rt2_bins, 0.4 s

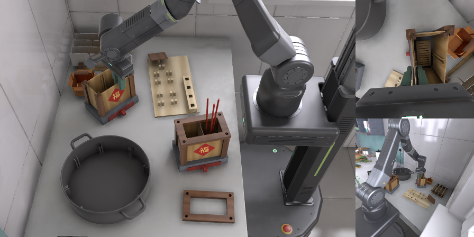R 590 -9 925, 1 1 -100, 70 -72 0, 15. Camera 393 872 1893, 0 -61 -79, -100 -2 1

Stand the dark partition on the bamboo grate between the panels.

0 119 115 164 118 119 118 213
